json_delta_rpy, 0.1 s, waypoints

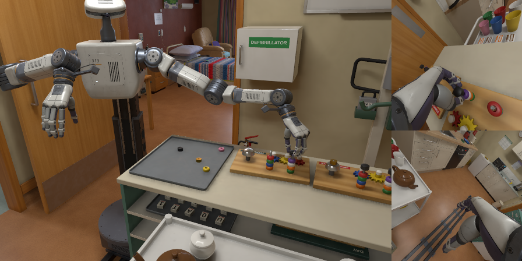R 625 21 298, 0 0 -100, 100 0 0, 96, tips 15 -12 123, 21 106 124, 4 106 125, -13 107 122, -28 104 102. L 452 820 118, 0 0 -100, -86 -52 0, 22, tips 15 -27 125, 25 -63 126, 7 -66 126, -10 -42 56, -22 -41 51. Base. Camera 1474 485 640, -92 -5 -39, -4 100 -2

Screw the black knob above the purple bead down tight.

{"right": {"position": {"x": -0.3, "y": -0.1, "z": 0.2}}, "left": {"position": {"x": 0.0, "y": -0.6, "z": -0.1}, "rotation": {"roll": 0.0, "pitch": 0.0, "yaw": 23.5}, "grip": 0.31, "thumb": {"thumb_x": 1.0, "thumb_y": 4.0, "thumb_z": 0.0}, "index": {"index_x": -0.2, "index_y": -3.5, "index_z": -0.1}, "middle": {"middle_x": 0.0, "middle_y": -3.6, "middle_z": -0.1}, "ring": {"ring_x": -0.1, "ring_y": -0.2, "ring_z": -0.2}, "little": {"little_x": 0.4, "little_y": 0.0, "little_z": -0.1}}}
